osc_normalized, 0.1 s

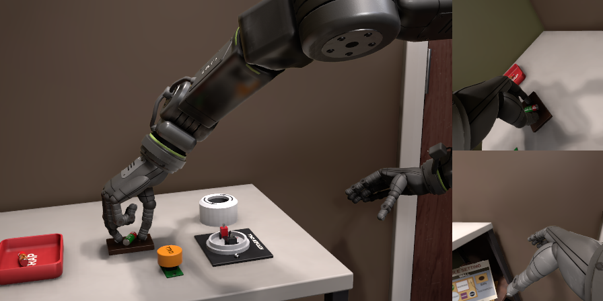R 382 -66 828, 60 53 -60, 73 -68 12, 81, tips 13 -10 103, 18 89 104, 3 90 105, -11 90 102, -24 88 86. L 634 325 880, -1 -1 -100, -81 -59 1, 11, tips 13 -22 105, 13 -56 105, 6 -36 62, -8 -34 55, -18 -33 50. Base. Camera 174 963 1207, 42 -87 -26, -90 -43 -2

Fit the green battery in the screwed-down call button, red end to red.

[0.000, 0.000, 0.000, 0.000, 0.000, 0.000, -1.00, 0.000, 0.000, 0.000, 0.000, 0.000, 0.000, 0.000, 0.000, 0.000, 0.000, 0.000, 0.000, 0.000, 0.000, 0.000, -0.001, -0.004, 0.012, 0.000, 0.000, 0.000, 0.80, -0.001, -0.028, 0.000, 0.003, 0.020, -0.002, 0.000, 0.000, 0.000, 0.000, 0.000, 0.000, 0.000, 0.000, 0.000, 0.000, 0.000, 0.000]
